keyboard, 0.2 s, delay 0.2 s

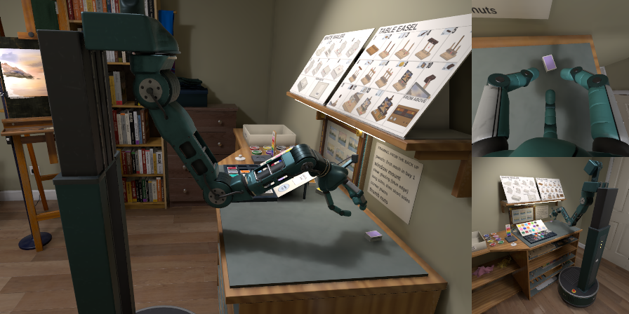R 381 430 816, 66 73 -20, -43 15 -89, 40, tips 0 -30 152, 24 14 153, -24 14 152. Base. Camera 1361, 1 32 95, 100 -3 0

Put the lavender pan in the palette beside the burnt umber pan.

> d12 f9 s8 i12 e8 j4 x1
